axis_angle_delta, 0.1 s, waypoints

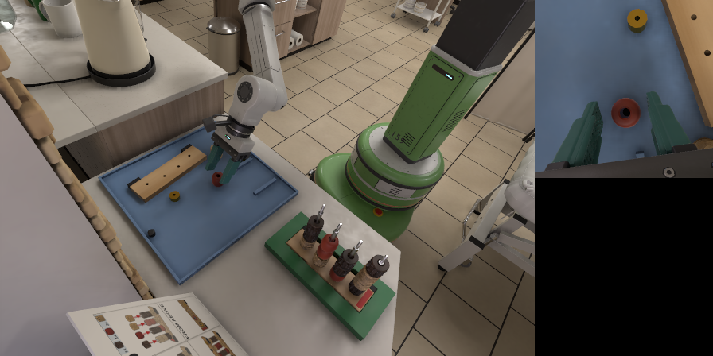R 824 27 772, 48 14 -87, 29 -96 0, 48. Base. Camera 1004 497 1366, -38 -52 -77, -88 47 11

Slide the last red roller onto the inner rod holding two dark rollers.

position: 0.0 -0.1 -1.8; rotation: 0.94 -0.25 -0.24 0.3
base: 0.0 0.0 0.0
